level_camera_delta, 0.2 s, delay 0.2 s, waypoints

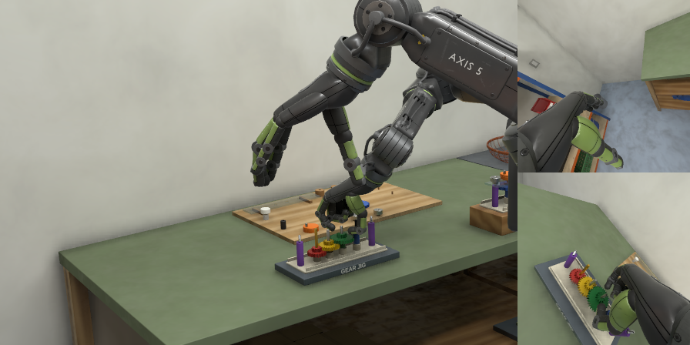R 137 604 1686, -3 100 2, -82 -4 58, 17, tips 17 24 106, 17 70 108, 6 43 74, -10 41 65, -22 39 58. L 49 293 1042, 0 100 0, 94 0 -34, 96, tips 15 12 123, 21 -106 124, 4 -106 125, -13 -107 122, -28 -104 102. Base. Camera 1517, -2 26 96, 100 6 0

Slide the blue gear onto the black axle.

R500472500500500500499t500500501i500500500m500500500r500500499l501500502 L500500499500500500500 B500500500
